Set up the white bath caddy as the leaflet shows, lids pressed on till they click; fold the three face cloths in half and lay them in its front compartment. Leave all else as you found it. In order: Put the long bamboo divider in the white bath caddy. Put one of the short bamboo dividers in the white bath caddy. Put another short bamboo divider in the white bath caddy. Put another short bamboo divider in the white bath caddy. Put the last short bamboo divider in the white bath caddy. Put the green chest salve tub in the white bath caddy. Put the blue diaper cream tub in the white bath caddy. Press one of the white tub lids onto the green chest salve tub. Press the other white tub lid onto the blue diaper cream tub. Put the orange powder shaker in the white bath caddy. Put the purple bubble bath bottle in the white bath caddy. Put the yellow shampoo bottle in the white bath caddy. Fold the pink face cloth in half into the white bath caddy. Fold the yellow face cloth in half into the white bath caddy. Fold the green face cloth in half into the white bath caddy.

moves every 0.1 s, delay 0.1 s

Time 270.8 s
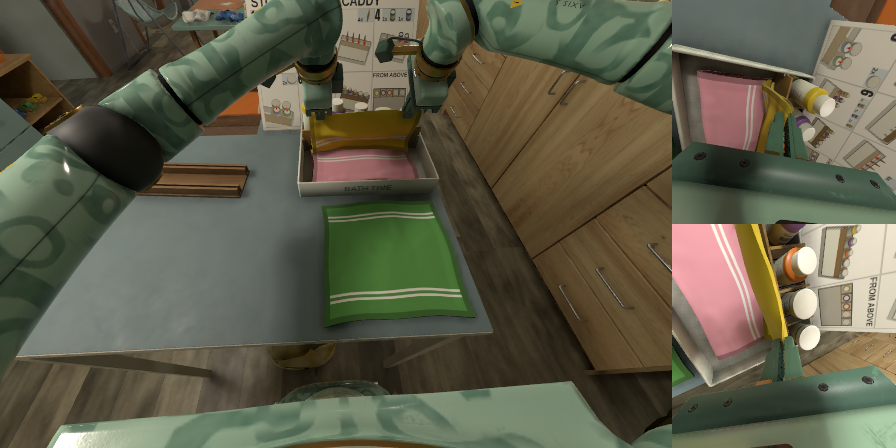C555 R540574373497589545495455589004e595527301 L490575370498589545494455589004e437544301 E496555

R501509486 L500510486
R501510487499500499500 L500510487499500500500
R501511488 L500510488499500500500
R500510488499500500500 L500511488499500500500
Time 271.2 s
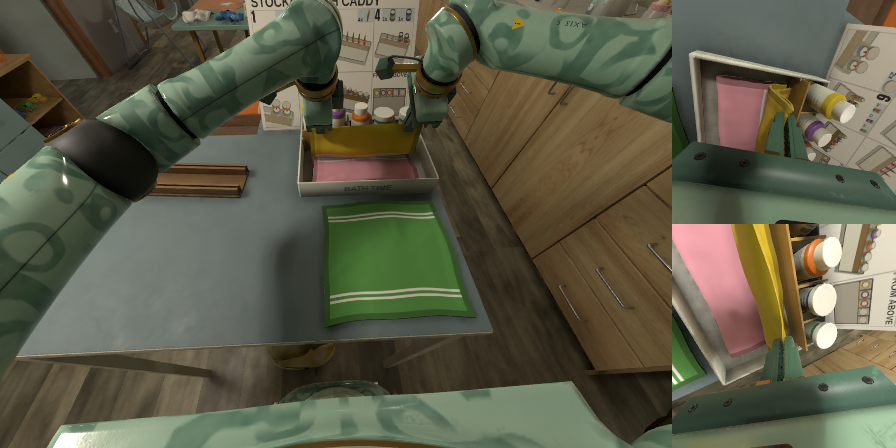C555 R540579368498590543494457590004e598528300 L490579365498590544494456590004e434547300 E496555

R500511488 L501512488499500500500
R501511488499500500500 L501511488499500500500
R501511488498500500500 L500510489499500500500
R501511489 L500511489499500500500
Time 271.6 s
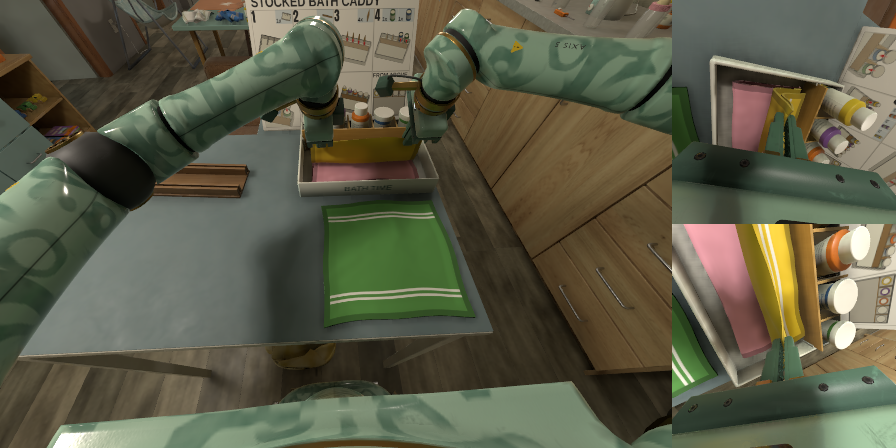C555 R540584363497591542494458591004e599530299 L490584360498590543494457590004e432549300 E496555

R501511489 L500512489499500500500
R501511489 L501511489499500500500
R500511489 L501511488
R500511489 L500511489e496511498
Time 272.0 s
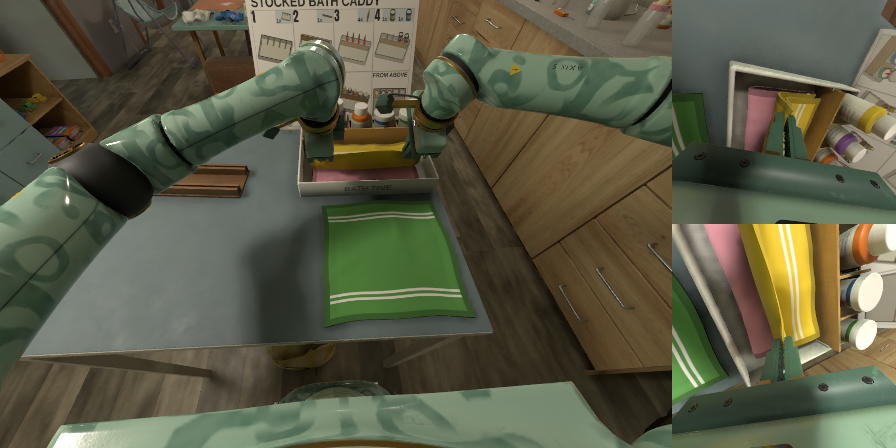C555 R540590358497591541494459591004e602533297 L491590355498591541494459591004e429553299 E496555

R501511489 L500512490
R501511490 L500511490
R500509492 L500508491
R500506494 L500506494
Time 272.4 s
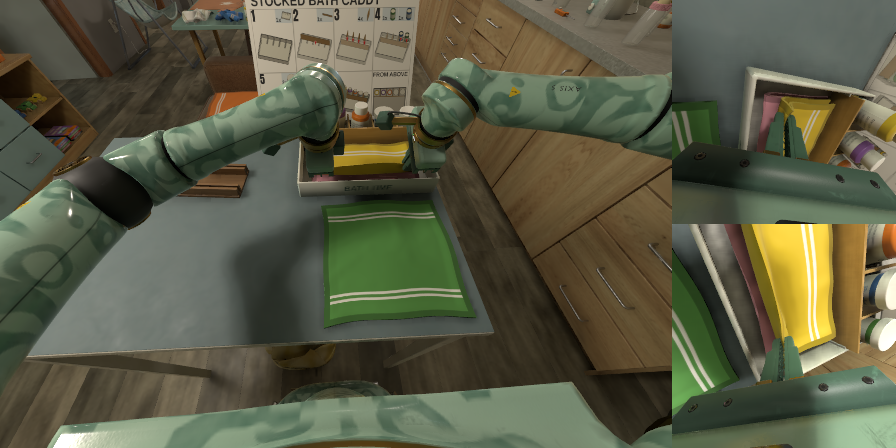C555 R541594354497591541494459591004e604534296 L491594351498591541494459591004e428556298 E496555

R500503496 L500504497
hold
hold
hold
R500500498 L500499498
